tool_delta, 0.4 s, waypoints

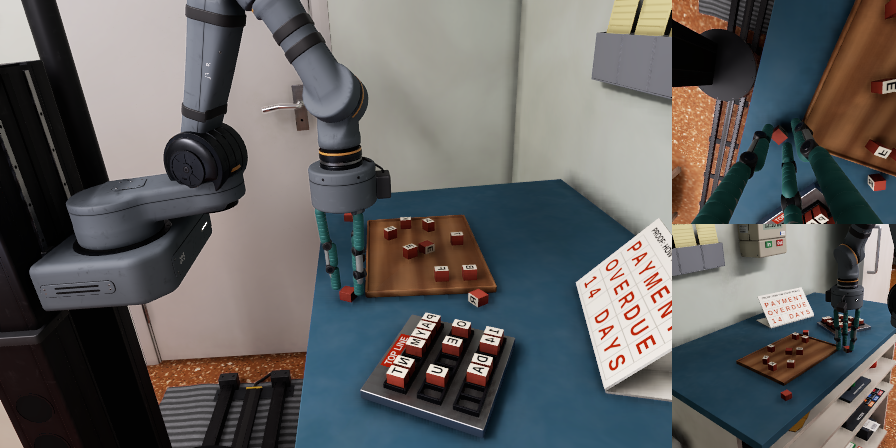R -13 395 682, -1 100 0, 52 0 86, 34. Base. Camera 424, -4 39 92, 100 9 0

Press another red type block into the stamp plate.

R499500507500500500500 B500500500
